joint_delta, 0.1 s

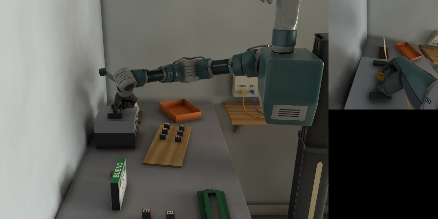R joints 75 24 -75 76 35 -115 149, 664 -176 143, 39 -8 -92, -20 -98 0, 21, tips 15 22 124, 15 72 125, 7 43 74, -10 40 66, -22 39 59. Torso joints 654. Base. Camera 273 1168 690, 13 -92 -37, -99 -14 -1

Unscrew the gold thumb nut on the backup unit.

R579444380376655493654501t500500500i500499500m500500500r500500500l501501500 B500500500
